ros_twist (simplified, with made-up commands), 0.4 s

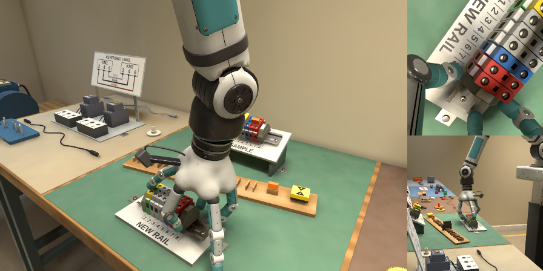R 515 -138 888, 8 20 -98, 78 -62 -6, 51, tips 0 -34 147, 102 -33 138, 20 29 147, -19 25 145, -102 -33 138. Camera 144 -244 1220, 89 21 -41, 23 -97 -1

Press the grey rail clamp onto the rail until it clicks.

twist: {linear: {x: 0.015, y: -0.007, z: 0.088}, angular: {x: -0.02, y: 0.00, z: 0.01}}
gripper: {position: 0.052}
thumb: {thumb_x: 0.000, thumb_y: 0.000, thumb_z: 0.000}
index: {index_x: 0.015, index_y: -0.004, index_z: -0.011}
middle: {middle_x: 0.000, middle_y: 0.000, middle_z: 0.000}
ring: {ring_x: -0.004, ring_y: 0.005, ring_z: 0.003}
little: {little_x: -0.016, little_y: -0.005, little_z: -0.012}
